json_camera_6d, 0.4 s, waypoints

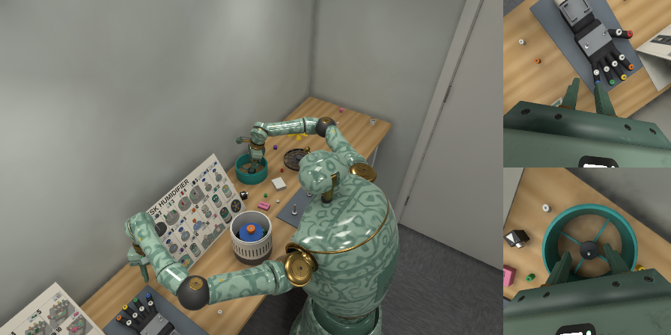R -3 -12 1730, -20 72 66, -14 -69 71, 60. L -338 376 1206, 8 91 41, -100 9 -2, 28. Base. Camera 1251, -6 -72 -69
{"right": {"position": [-0.003, -0.012, 1.730], "rotation": [-0.969, -0.049, -0.243, -0.142, -0.693, 0.707], "gripper": 0.060}, "left": {"position": [-0.338, 0.376, 1.206], "rotation": [0.059, 0.403, -0.913, -0.995, 0.094, -0.023], "gripper": 0.028}, "base": [0.000, 0.000, 0.000]}

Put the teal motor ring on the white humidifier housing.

{"right": {"position": [0.001, 0.012, 1.754], "rotation": [-0.968, -0.050, -0.244, -0.142, -0.693, 0.706], "gripper": 0.060}, "left": {"position": [-0.338, 0.376, 1.206], "rotation": [0.059, 0.403, -0.913, -0.995, 0.094, -0.023], "gripper": 0.028}, "base": [0.000, 0.000, 0.000]}
